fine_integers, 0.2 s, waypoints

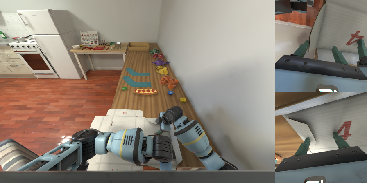R 439 -141 22, 14 27 -95, -99 6 -13, 78. L 236 -147 61, 3 -28 -96, 100 -5 5, 78. Base. Head 0 41. Camera 112 1 638, 75 0 -66, 0 -100 0
43877,-14102,2212,-19614,20531,1437,7784,23565,-14738,6113,21053,19944,-2504,7773,0,0,0,-10,7203

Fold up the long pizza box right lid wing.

43530,-14225,633,-19597,20560,1239,7897,25112,-14840,6210,20834,19785,-2012,4973,-10,10,2,-21,7222
